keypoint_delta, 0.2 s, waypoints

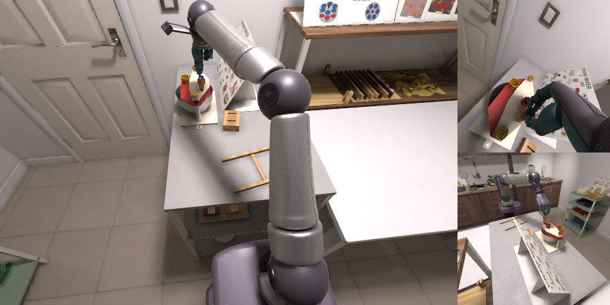R -113 402 727, -7 100 -2, -11 1 99, 16, tips 16 29 124, 24 60 126, 6 60 125, -10 43 56, -22 42 50. Base. Camera 634, 0 78 62, 100 0 0

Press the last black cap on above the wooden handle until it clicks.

R500497500498500515501500485t499511497i499494498m500495498r500500500l500500500 B500500500
